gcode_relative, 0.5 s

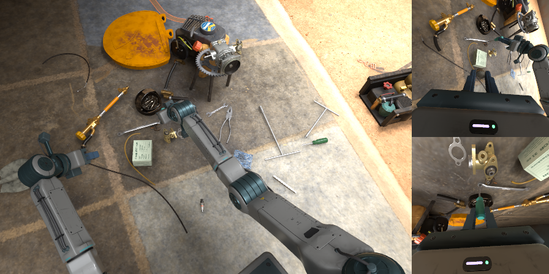R 905 -297 113, 67 -1 -74, 2 100 0, 20. L 810 36 240, 24 -68 -70, -46 -71 53, 21. Camera 228 87 1167, 39 -36 -85, -61 -79 6

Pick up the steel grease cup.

T1 G91 G1 X-1.2 Y-4.4 Z-0.2 A0.0 B0.0 C0.0 S0.3
T2 G91 G1 X0.0 Y-0.1 Z0.0 A0.0 B0.0 C0.0 S15.3
